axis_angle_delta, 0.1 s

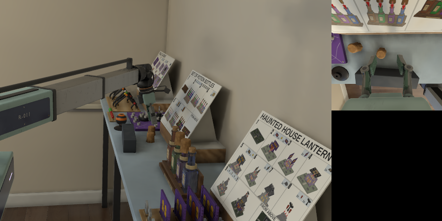R 679 816 914, 24 0 -97, 3 -100 0, 53. Base. Camera 315 -989 1429, 22 94 -25, 98 -21 5

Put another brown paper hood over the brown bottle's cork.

position: -0.1 2.3 -2.2; rotation: -0.05 -0.50 -0.87 1.6
base: 0.0 0.0 0.0
